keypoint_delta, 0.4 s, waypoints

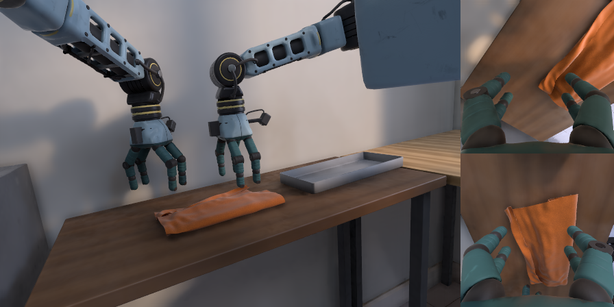R 1 152 565, 0 100 1, 38 0 -93, 91, tips 19 -54 131, 19 53 131, -19 54 131, -19 -54 131. L -174 146 545, 0 100 0, 93 0 -37, 83, tips 19 50 131, 19 -49 131, -19 -50 131, -19 50 131. Base. Camera 216, -2 18 98, 99 11 0

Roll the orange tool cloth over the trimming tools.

R480501455497499507500502499t500500500i500500500m500500500r500500500 L493498495507500571493500432t500500500i500500500m500500500r500500500 B500500500
